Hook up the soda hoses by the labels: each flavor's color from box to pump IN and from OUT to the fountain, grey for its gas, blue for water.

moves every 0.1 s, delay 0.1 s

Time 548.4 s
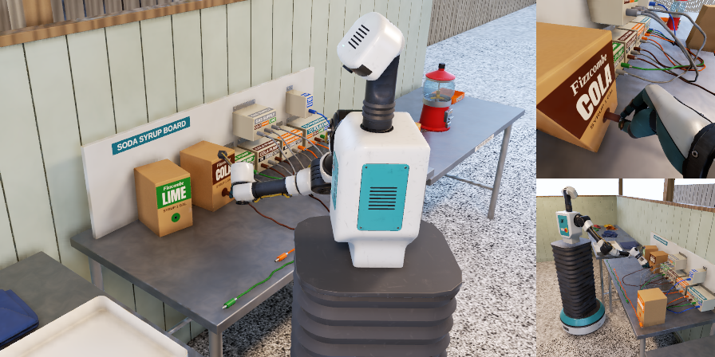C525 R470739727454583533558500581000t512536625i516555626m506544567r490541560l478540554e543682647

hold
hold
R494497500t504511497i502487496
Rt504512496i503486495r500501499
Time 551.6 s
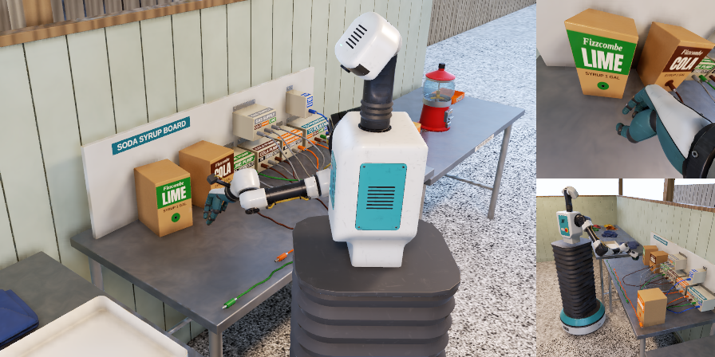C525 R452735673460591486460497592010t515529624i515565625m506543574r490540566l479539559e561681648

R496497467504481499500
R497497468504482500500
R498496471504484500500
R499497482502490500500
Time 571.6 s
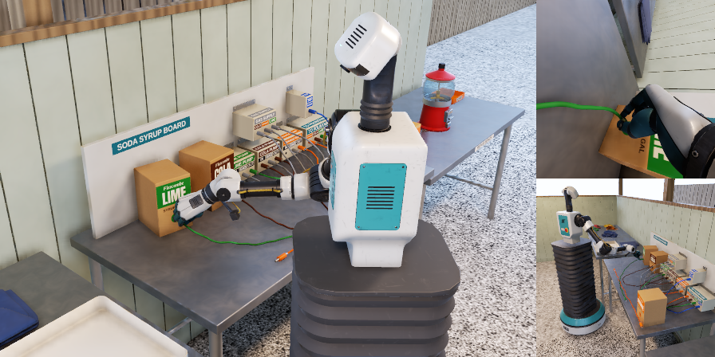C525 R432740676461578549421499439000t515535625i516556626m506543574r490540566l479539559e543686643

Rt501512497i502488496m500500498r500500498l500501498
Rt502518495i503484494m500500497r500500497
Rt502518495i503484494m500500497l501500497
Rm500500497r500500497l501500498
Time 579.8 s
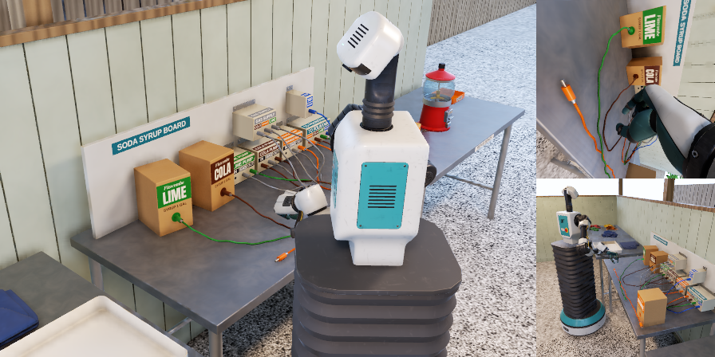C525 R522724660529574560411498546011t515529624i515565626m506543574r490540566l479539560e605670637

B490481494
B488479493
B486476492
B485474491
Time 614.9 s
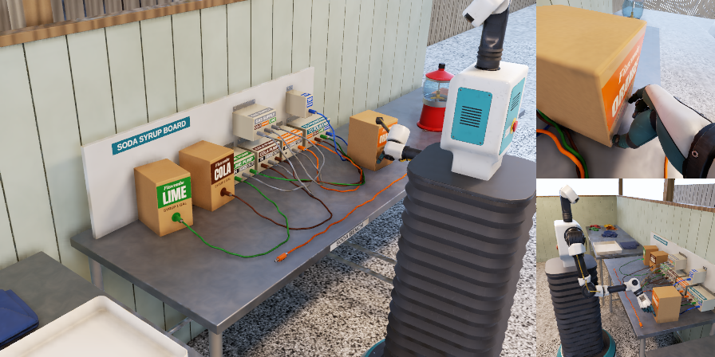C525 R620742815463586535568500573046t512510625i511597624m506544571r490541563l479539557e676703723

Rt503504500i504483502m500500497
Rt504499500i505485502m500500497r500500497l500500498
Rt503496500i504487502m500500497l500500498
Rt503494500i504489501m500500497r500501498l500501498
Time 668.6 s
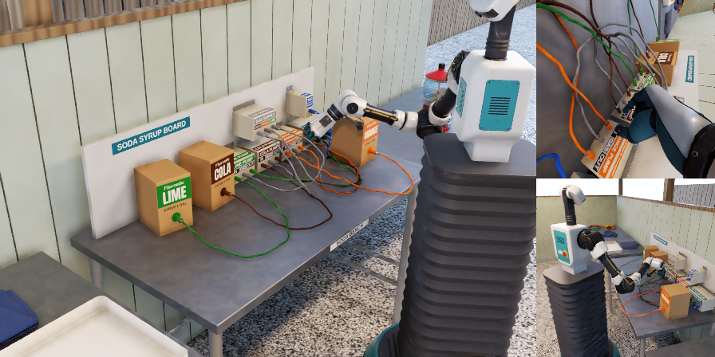C525 R547715798458575552437517424015t515526625i515568626m506543574r490540566l478539559e656690780

R535468471
R535469471
R534470471
R532472472
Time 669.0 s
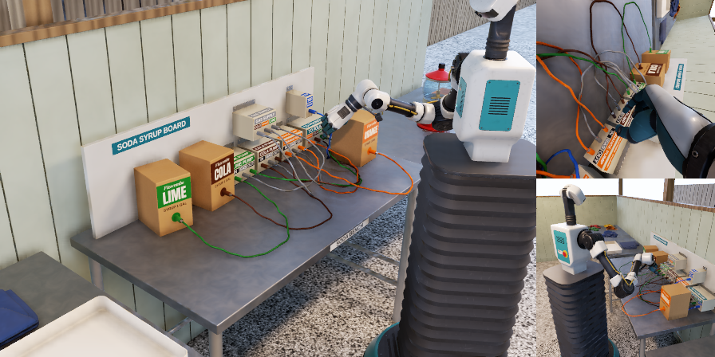C525 R562702786458575552437517424015t515526625i515568626m506543574r490540566l478539559e670682790

R526477477
R519483482
R509491489
hold
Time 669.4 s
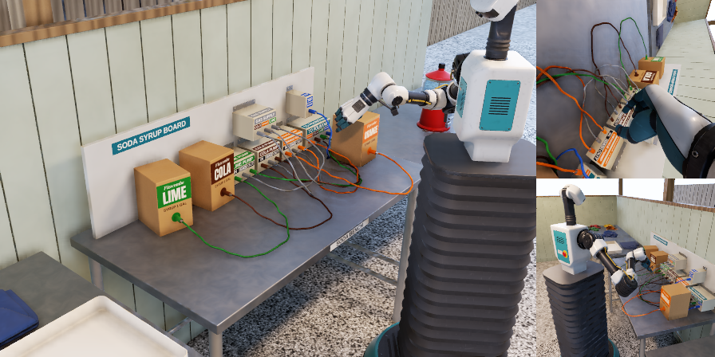C525 R571695779458575551437517424015t515526625i515568626m506543574r490540566l478539559e677671799

hold
hold
hold
hold
hold
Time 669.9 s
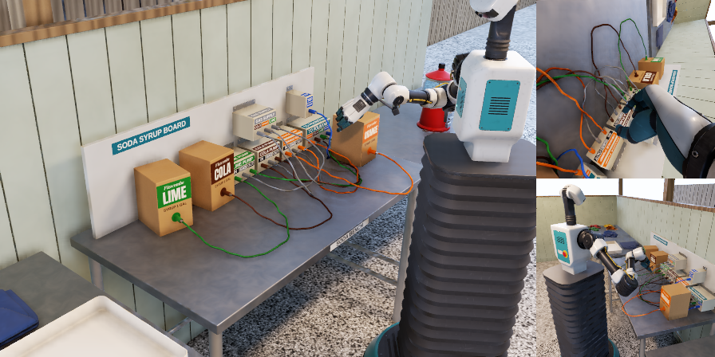C525 R570695779458575551437517424015t515526625i515568626m506543574r490540566l478539559e676671799

R497500498
hold
hold
hold
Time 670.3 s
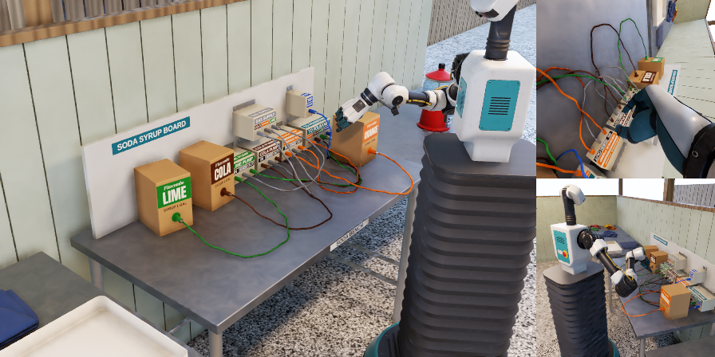C525 R570695779458575551437517424015t515526625i515568626m506543574r490540566l478539559e676673797

hold
hold
hold
hold
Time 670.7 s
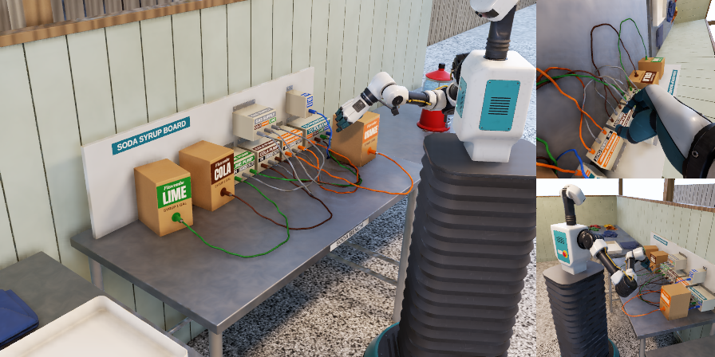C525 R570695779458575551437517424015t515526625i515568626m506543574r490540566l478539559e676673797

hold
hold
hold
hold
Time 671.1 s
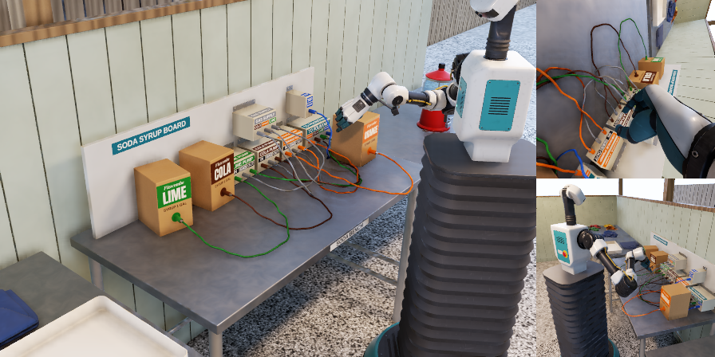C525 R570695779458575551437517424015t515526625i515568626m506543574r490540566l478539559e676673797

done
